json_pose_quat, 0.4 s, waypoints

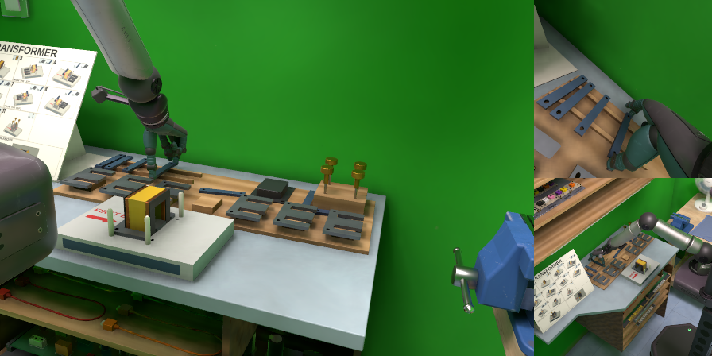R 706 171 29, 0 0 -100, 99 14 0, 96, tips 13 1 125, 22 118 119, 4 107 125, -10 40 66, -21 39 59. Base. Camera -103 -341 361, 89 29 -34, 33 -94 6
{"arm": {"position": [0.706, 0.171, 0.029], "rotation": [0.001, 0.657, 0.754, 0.001], "gripper": 0.096, "thumb": [0.013, 0.001, 0.125], "index": [0.022, 0.118, 0.119], "middle": [0.004, 0.107, 0.125], "ring": [-0.010, 0.040, 0.066], "little": [-0.021, 0.039, 0.059]}, "base": [0.000, 0.000, 0.000]}

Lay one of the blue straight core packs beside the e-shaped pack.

{"arm": {"position": [0.705, 0.171, 0.044], "rotation": [0.001, 0.657, 0.754, 0.003], "gripper": 0.081, "thumb": [0.012, 0.014, 0.126], "middle": [0.005, 0.096, 0.126]}}
